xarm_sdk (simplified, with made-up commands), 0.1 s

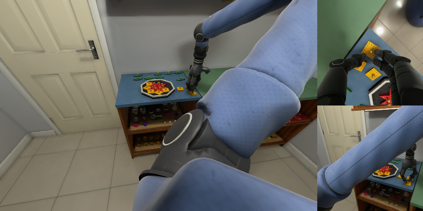R 195 -864 831, 0 0 -100, 32 95 0, 18, tips 0 -21 177, 15 20 178, -15 19 178. Base. Head -64 39. Camera 88 -85 1271, 34 -69 -63, -90 -44 0
arm.set_servo_cartesian([195.2, -864.1, 831.1, 180.0, 0.1, 161.2])
arm.set_gripper_position(98)
arm.move_thumb(0.0, -20.7, 176.9)
arm.move_index(15.2, 19.8, 177.8)
arm.move_middle(-15.2, 18.9, 178.0)
base.move(0.0, 0.0, 0.0)
head.move(-63.7, 39.0)

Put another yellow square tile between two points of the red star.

arm.set_servo_cartesian([194.8, -863.9, 825.8, 179.9, 0.1, 160.7])
arm.set_gripper_position(101)
arm.move_index(15.2, 19.6, 177.8)
arm.move_middle(-15.2, 19.2, 178.1)
